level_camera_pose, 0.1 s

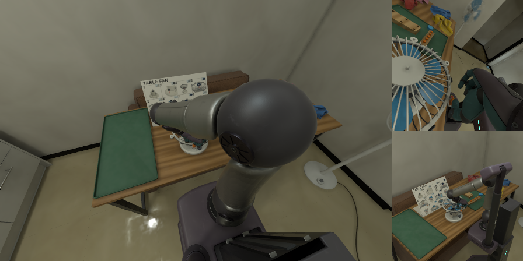R 4 517 332, 3 100 0, 100 -3 1, 17, tips 17 24 107, 17 68 108, 7 44 67, -10 42 58, -22 40 53. Base. Camera 707, 0 79 62, 100 0 0
R501629333503600500600497501017t500500500i500500500m500500500r500500500l500500500 B500500500

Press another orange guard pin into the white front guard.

R512625342503600499600497492015t500503499i500501499m500500506r500499504l501499506
